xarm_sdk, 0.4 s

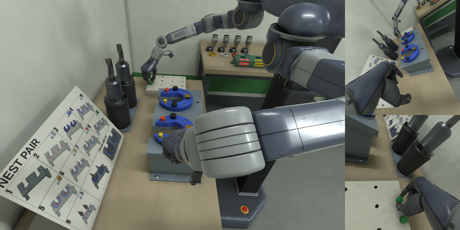R 540 -289 58, 0 0 -100, 64 77 0, 8, tips 15 30 125, 15 62 126, 6 43 74, -10 40 66, -21 39 60. L 344 477 291, 0 0 -100, -34 94 0, 34, tips 15 -13 124, 15 -80 125, 6 -44 74, -10 -40 66, -21 -39 59. Base. Camera 379 738 656, 1 -77 -64, -100 -5 3
right.set_servo_cartesian([540.3, -288.8, 57.9, 179.9, -0.1, 140.2])
right.set_gripper_position(67)
right.move_thumb(14.9, 30.1, 124.7)
right.move_index(15.2, 61.9, 126.2)
right.move_middle(5.9, 43.4, 74.2)
right.move_ring(-10.0, 40.1, 66.0)
right.move_little(-21.0, 39.1, 59.9)
left.set_servo_cartesian([344.1, 477.1, 290.9, -179.9, -0.1, -160.3])
left.set_gripper_position(298)
left.move_thumb(14.8, -13.1, 124.0)
left.move_index(14.9, -79.9, 125.1)
left.move_middle(6.5, -43.5, 74.4)
left.move_ring(-10.1, -40.0, 65.8)
left.move_little(-21.4, -38.8, 59.4)
base.move(0.0, 0.0, 0.0)

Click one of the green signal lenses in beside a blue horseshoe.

right.set_servo_cartesian([540.3, -288.9, 57.6, 179.9, -0.1, 140.2])
right.set_gripper_position(0)
right.move_thumb(17.0, 45.9, 119.7)
right.move_index(18.3, 46.1, 120.2)
right.move_middle(5.9, 43.4, 71.2)
right.move_ring(-10.0, 40.1, 63.0)
right.move_little(-21.0, 39.1, 56.9)
left.set_servo_cartesian([344.2, 477.2, 290.8, -179.9, -0.1, -160.3])
left.set_gripper_position(297)
left.move_thumb(14.9, -13.2, 124.0)
left.move_index(14.9, -80.0, 125.1)
left.move_middle(6.5, -43.6, 73.7)
left.move_ring(-10.2, -40.2, 65.2)
left.move_little(-21.1, -39.0, 58.6)
base.move(0.0, 0.1, 0.0)
